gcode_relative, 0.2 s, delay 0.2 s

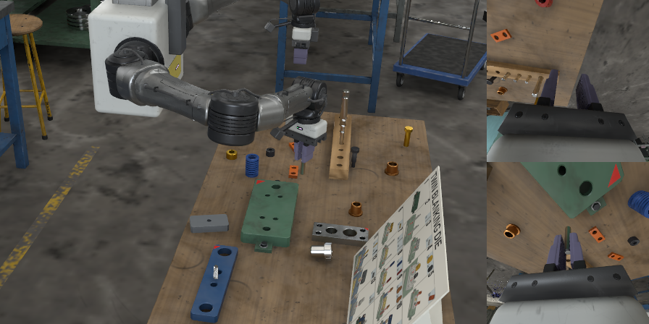R 476 -176 116, 0 0 -100, -87 50 0, 11. L 424 277 208, 0 0 -100, 0 100 0, 34. Base. Camera 547 -1825 1003, -12 87 -49, 99 15 3

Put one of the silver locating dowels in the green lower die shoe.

T1 G91 G1 X-18.9 Y-39.7 Z-1.4 A0.0 B0.0 C0.0 S0.3
